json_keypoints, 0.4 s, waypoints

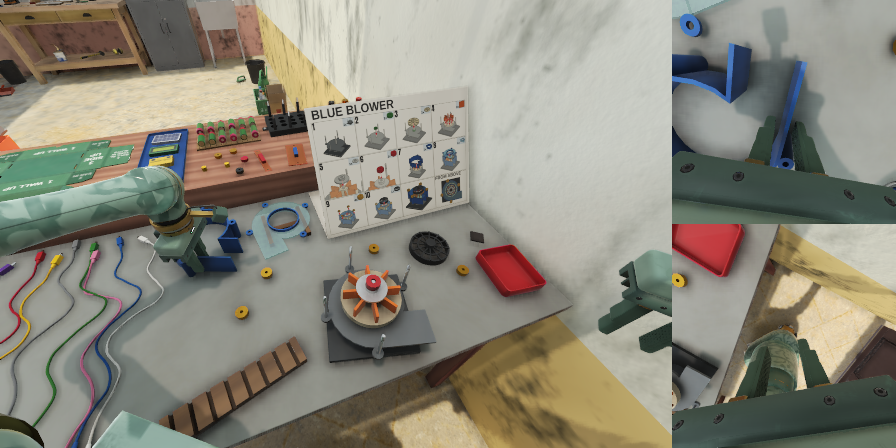R 390 -320 175, 0 0 -100, -30 -95 0, 34. L 416 411 38, 0 0 -100, -97 -25 0, 22. Base. Head 15 46. Camera 155 21 526, 67 18 -72, 26 -97 0
{"right": {"points": [389.8, -319.8, 295.3, 398.3, -294.5, 175.2, 381.8, -346.1, 175.3]}, "left": {"points": [415.6, 411.3, 157.6, 395.6, 405.9, 37.6, 436.6, 416.3, 37.7]}, "base": [0.0, 0.0, 0.000], "head": [0.263, 0.801]}

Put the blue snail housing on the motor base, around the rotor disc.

{"right": {"points": [390.0, -319.8, 295.1, 398.4, -294.5, 175.1, 381.9, -346.1, 175.2]}, "left": {"points": [416.3, 410.7, 157.8, 406.7, 408.6, 37.8, 426.4, 413.6, 37.9]}}
